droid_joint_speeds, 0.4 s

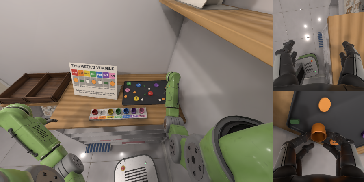R joints 19 18 22 78 121 128 82, 570 -428 44, 16 -30 -94, 88 48 0, 38, tips 18 -26 147, 18 27 147, -18 21 145, -18 -20 146. L joints 40 -24 80 67 117 140 -115, 383 503 113, 8 27 -96, 96 -29 0, 126, tips 18 74 147, 18 -74 147, -18 -74 147, -18 74 147. Torso joints 712. Base. Camera 109 -15 695, 64 -12 -76, -19 -98 0

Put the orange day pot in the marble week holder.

[0.00, 0.00, 0.04, 0.00, -0.04, 0.06, -0.05, 0.83, 0.000, 0.007, 0.000, 0.000, -0.009, -0.001, 0.000, -0.007, 0.001, 0.000, 0.008, 0.001, 0.00, 0.00, 0.00, 0.00, 0.00, 0.00, 0.00, 0.00, 0.000, 0.000, 0.000, 0.000, 0.000, 0.000, 0.000, 0.000, 0.000, 0.000, 0.000, 0.000, 0.000, 0.000, 0.000, 0.000]
